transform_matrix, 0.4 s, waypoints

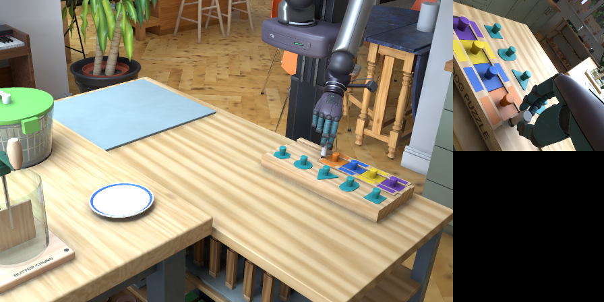R 381 394 80, 19 1 -98, 84 51 17, 14, tips 15 31 124, 23 60 126, 6 60 125, -10 42 56, -22 41 51. Base. Camera 1577 1157 751, -64 -62 -46, -71 70 4
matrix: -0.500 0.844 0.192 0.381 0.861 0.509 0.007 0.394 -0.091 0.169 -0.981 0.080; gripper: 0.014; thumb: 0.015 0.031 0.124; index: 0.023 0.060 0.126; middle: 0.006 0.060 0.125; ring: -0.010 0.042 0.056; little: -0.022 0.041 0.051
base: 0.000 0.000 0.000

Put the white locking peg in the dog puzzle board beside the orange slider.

matrix: -0.500 0.843 0.198 0.380 0.861 0.508 0.011 0.394 -0.092 0.176 -0.980 0.076; gripper: 0.000; thumb: 0.016 0.042 0.121; index: 0.022 0.055 0.124; middle: 0.006 0.056 0.123; ring: -0.011 0.042 0.056; little: -0.021 0.041 0.051
